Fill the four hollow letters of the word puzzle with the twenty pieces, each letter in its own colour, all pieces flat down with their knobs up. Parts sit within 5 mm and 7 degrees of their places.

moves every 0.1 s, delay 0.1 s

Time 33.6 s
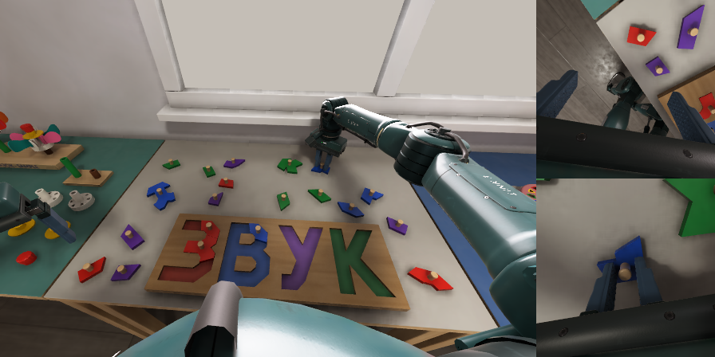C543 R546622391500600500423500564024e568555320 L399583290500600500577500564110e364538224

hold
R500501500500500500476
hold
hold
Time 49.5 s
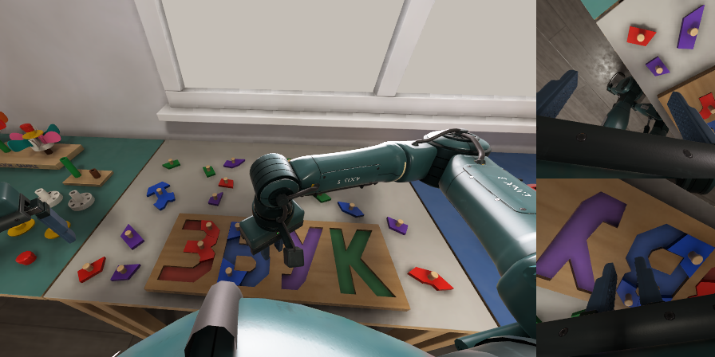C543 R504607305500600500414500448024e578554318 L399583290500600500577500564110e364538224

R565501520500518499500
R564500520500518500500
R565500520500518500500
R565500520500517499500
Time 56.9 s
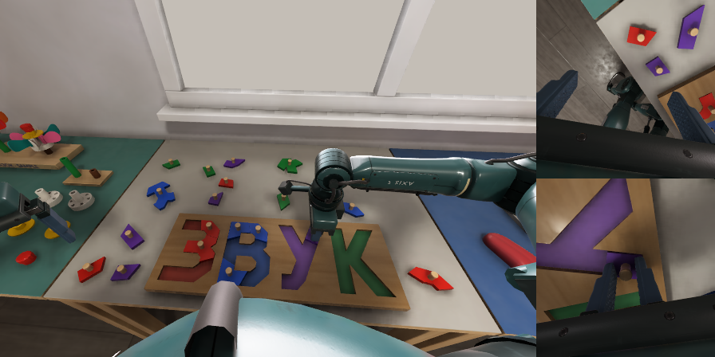C543 R528618321500600500510500600024e601557305 L399583290500600500577500564110e364538224

R506479505
R515482511
R527488519
R538494528
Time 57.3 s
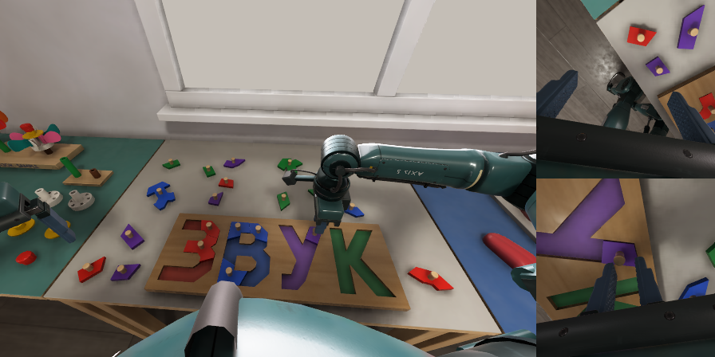C543 R531611324500600500510500600024e604553303 L399583290500600500577500564110e364538224

R546499534
R547502535
R542505530
R533509524
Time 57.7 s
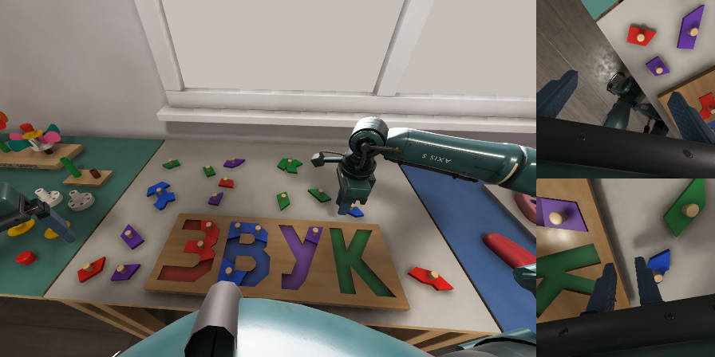C543 R549610337500600500510500600024e612550296 L399583290500600500577500564110e364538224

R520510515
R509508507
R502505502
R500503500
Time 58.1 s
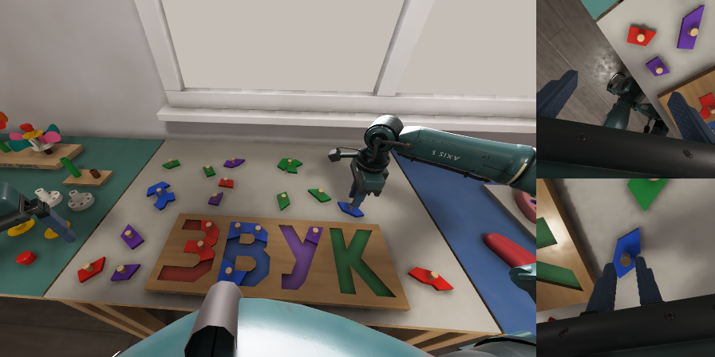C543 R559613344500600500510500600024e614551293 L399583290500600500577500564110e364538224

hold
hold
hold
R500504499
R500509499
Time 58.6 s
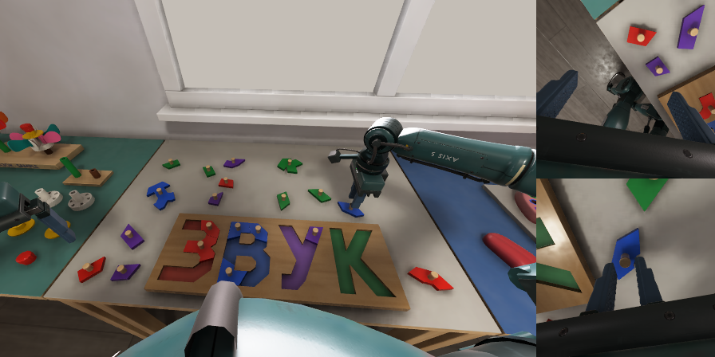C543 R559614344500600500510500600024e614551293 L399583290500600500577500564110e364538224

R500514500
R499516500
R499513500
R500507500
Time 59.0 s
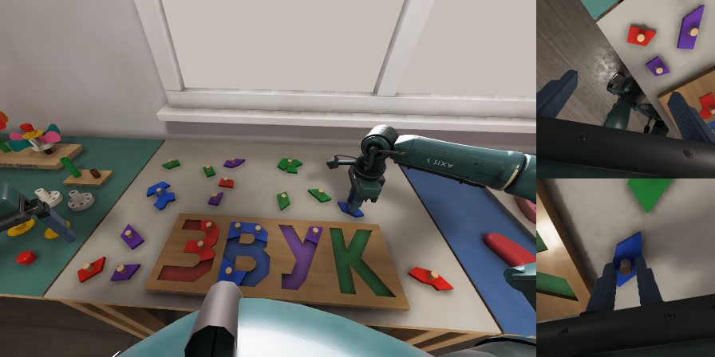C543 R559619344500600500510500600024e613553294 L399583290500600500577500564110e364538224

R501503500
hold
hold
R500501500500500500476
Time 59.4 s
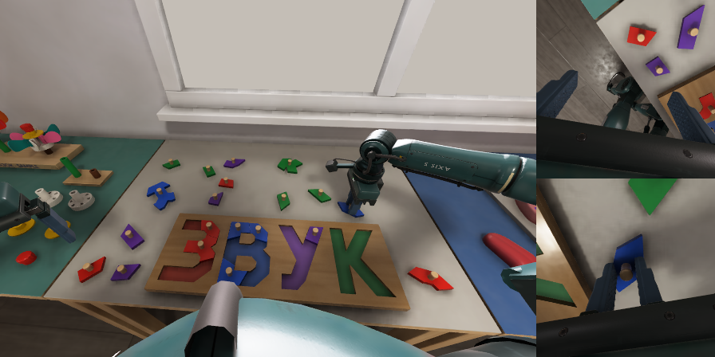C543 R559621344500600500510500600024e613553294 L399583290500600500577500564110e364538224

hold
hold
hold
hold
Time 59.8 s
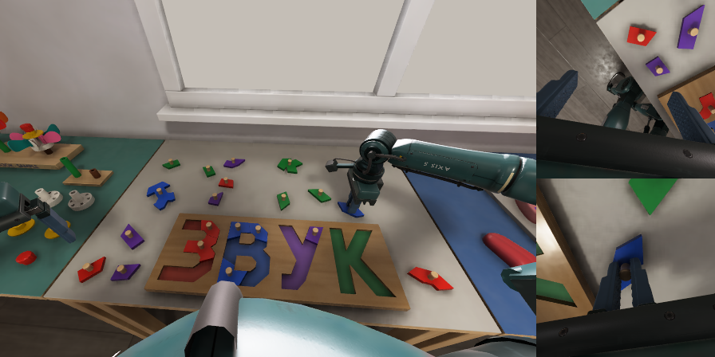C543 R559621344500600500510500600013e613553294 L399583290500600500577500564110e364538224

hold
R500493500
R500478500e502489500
R494467496500497500500
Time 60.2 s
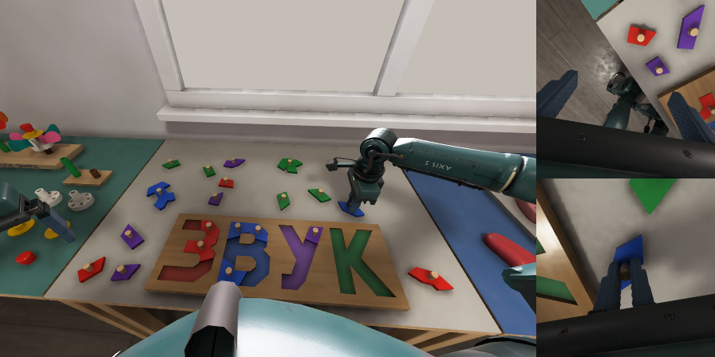C543 R559619344500600500510500600013e613553293 L399583290500600500577500564110e364538224

R484469488500491500500
R471477479500484500500
R459484470500477500500
R451491465500473499500
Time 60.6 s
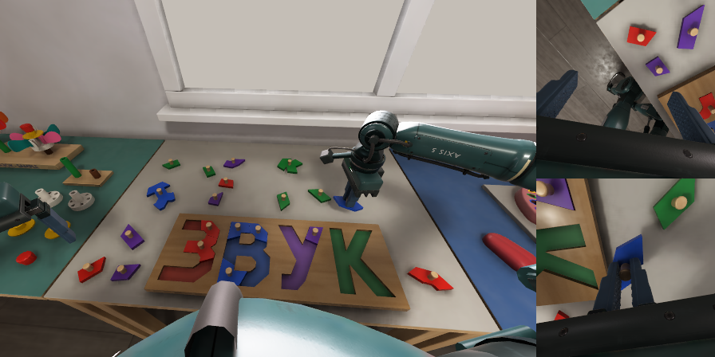C543 R550607337500600501492499600013e613549295 L399583290500600500577500564110e364538224

R448496463499471499500
R448499463499471500500
R446500462499470501500e464505528
R447501461500471500500
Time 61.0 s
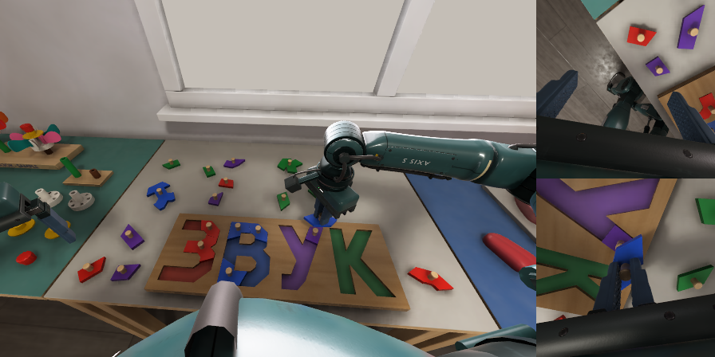C543 R528605321500600500451500587013e603551304 L399583290500600500577500564110e364538224

R448501462500471500500
R448502463499471500500
R449504463499471500500
R455507468500475501500
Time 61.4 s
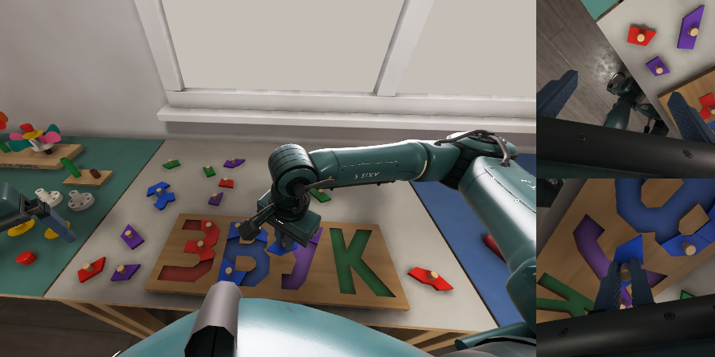C543 R505606305501600500418501558013e582554316 L399583290500600500577500564110e364538224

R465511475500481501500
R479513485500489500500
R491514493500495500500
R497513498
